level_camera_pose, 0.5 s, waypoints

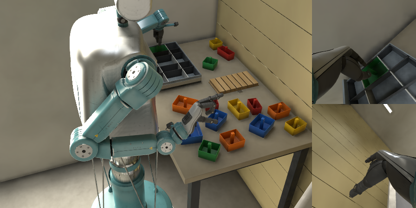R 193 815 983, 94 10 31, 10 -99 3, 72, tips 15 -12 123, 15 106 124, 6 43 75. L -16 1014 1837, 0 100 -3, 30 -3 -95, 11, tips 15 -29 124, 15 -66 125, 6 -44 74. Base. Camera 1107, -2 62 78, 100 3 0
R548704496594510531510401503072t500500500i500500500m500500500 L496753709500600497530497405011t500500500i500500500m500500500 B500500500

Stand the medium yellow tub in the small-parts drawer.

L510749695509600499477501403011t500499500
